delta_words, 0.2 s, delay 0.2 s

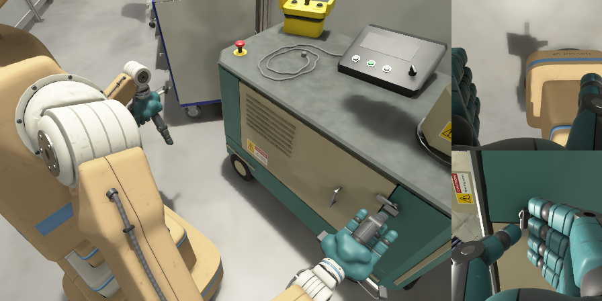R 357 706 329, 79 1 62, 1 100 -3, 9, tips 0 -22 180, 43 13 183, 14 13 183, -14 13 183, -43 13 183. L -363 784 816, -5 100 -6, 78 0 -62, 156, tips 0 97 180, 43 -93 183, 14 -93 183, -14 -93 183, -43 -93 183. Camera 1303, -5 75 66, 100 7 0

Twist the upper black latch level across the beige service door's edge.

R left 50 up 1 near 40 tipaway 0 open 51t500474500i500528500m500528500r500528500l500528500 L right 0
